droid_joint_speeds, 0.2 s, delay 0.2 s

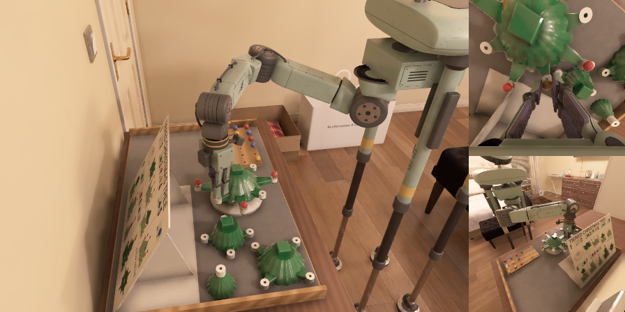R joints 30 106 -86 94 106 -93 36, 724 173 117, 0 0 -100, -49 87 0, 17. Torso joints 599. Base. Camera 798 901 756, -13 -80 -59, -99 16 0

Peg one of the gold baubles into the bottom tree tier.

[0.01, -0.01, 0.00, 0.02, -0.01, 0.01, 0.01, 0.90, 0.000, 0.000, 0.000, 0.00]
